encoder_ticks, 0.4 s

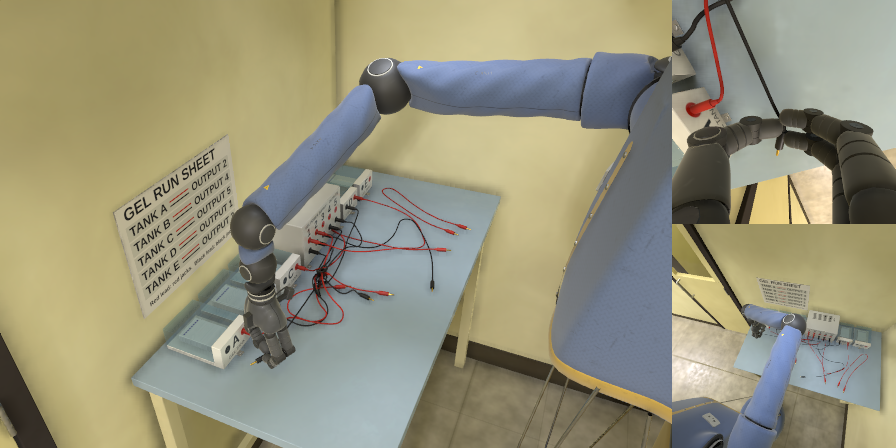R joints 86 1 -115 80 -64 0 7, 738 160 58, -1 0 -100, -96 29 1, 0, tips 0 -13 159, 15 4 158, -15 11 160. Torso joints 907. Base. Camera 136 843 1016, 43 -71 -55, -86 -51 -2
3022,2059,737,2957,1317,2048,2123,0,0,-13,159,15,4,158,-15,11,160,907,0,0,2048

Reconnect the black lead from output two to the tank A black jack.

3020,2048,739,2944,1315,2050,2124,0,0,-4,153,15,2,156,-15,2,156,907,0,0,2048
